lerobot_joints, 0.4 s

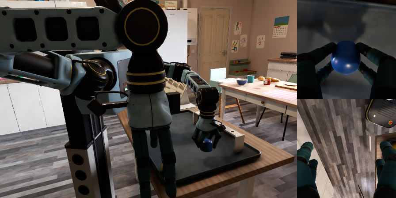R joints 47 124 -38 123 -64 88 80, 292 -451 292, 0 0 -100, -34 94 0, 112, tips 19 -66 131, 19 66 131, -19 66 131, -19 -66 131. L joints 76 14 -94 88 -104 82 -70, 446 -9 66, 1 0 -100, -82 -58 -1, 31, tips 19 23 130, 19 -25 130, -19 -25 131, -19 23 130. Torso joints 732. Base. Camera 348 -717 492, -19 94 -29, 98 18 -5
{"right_j1.pos": 46.6, "right_j2.pos": 123.9, "right_j3.pos": -38.5, "right_j4.pos": 123.5, "right_j5.pos": -64.2, "right_j6.pos": 88.0, "right_j7.pos": 79.8, "right_grip.pos": 100, "right_thumb_x.pos": 18.6, "right_thumb_y.pos": -65.9, "right_thumb_z.pos": 131.1, "right_index_x.pos": 18.6, "right_index_y.pos": 65.9, "right_index_z.pos": 131.1, "right_middle_x.pos": -18.6, "right_middle_y.pos": 65.8, "right_middle_z.pos": 131.2, "right_ring_x.pos": -18.6, "right_ring_y.pos": -65.8, "right_ring_z.pos": 131.2, "left_j1.pos": 76.4, "left_j2.pos": 14.4, "left_j3.pos": -94.0, "left_j4.pos": 87.7, "left_j5.pos": -103.8, "left_j6.pos": 81.7, "left_j7.pos": -70.0, "left_grip.pos": 28, "left_thumb_x.pos": 19.2, "left_thumb_y.pos": 22.6, "left_thumb_z.pos": 130.0, "left_index_x.pos": 18.6, "left_index_y.pos": -24.8, "left_index_z.pos": 130.5, "left_middle_x.pos": -18.6, "left_middle_y.pos": -25.0, "left_middle_z.pos": 130.7, "left_ring_x.pos": -18.6, "left_ring_y.pos": 23.3, "left_ring_z.pos": 130.5, "t1.pos": 732.4, "forward.pos": 0.0, "left.pos": 0.0, "turn_left.pos": 0.0}

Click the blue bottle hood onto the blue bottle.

{"right_j1.pos": 46.7, "right_j2.pos": 124.0, "right_j3.pos": -38.6, "right_j4.pos": 123.4, "right_j5.pos": -64.3, "right_j6.pos": 87.9, "right_j7.pos": 79.7, "right_grip.pos": 100, "right_thumb_x.pos": 18.6, "right_thumb_y.pos": -65.8, "right_thumb_z.pos": 131.2, "right_index_x.pos": 18.6, "right_index_y.pos": 65.7, "right_index_z.pos": 131.2, "right_middle_x.pos": -18.6, "right_middle_y.pos": 65.7, "right_middle_z.pos": 131.2, "right_ring_x.pos": -18.6, "right_ring_y.pos": -65.7, "right_ring_z.pos": 131.2, "left_j1.pos": 77.4, "left_j2.pos": 42.4, "left_j3.pos": -92.2, "left_j4.pos": 114.6, "left_j5.pos": -103.4, "left_j6.pos": 84.1, "left_j7.pos": -50.6, "left_grip.pos": 14, "left_thumb_x.pos": 18.6, "left_thumb_y.pos": 3.4, "left_thumb_z.pos": 122.3, "left_index_x.pos": 18.6, "left_index_y.pos": 6.0, "left_index_z.pos": 117.1, "left_middle_x.pos": -18.6, "left_middle_y.pos": 6.1, "left_middle_z.pos": 117.6, "left_ring_x.pos": -18.6, "left_ring_y.pos": -6.1, "left_ring_z.pos": 117.3, "t1.pos": 732.4, "forward.pos": -0.3, "left.pos": 0.1, "turn_left.pos": 0.0}
